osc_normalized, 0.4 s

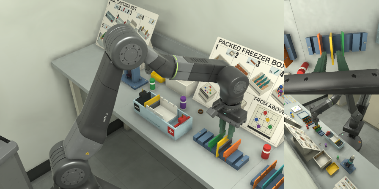R 454 -385 102, 0 0 -100, 31 95 0, 24. Camera -369 -595 906, 66 45 -60, 52 -85 -6

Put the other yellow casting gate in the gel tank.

[0.002, 0.004, -0.148, 0.000, 0.000, 0.000, 0.57]
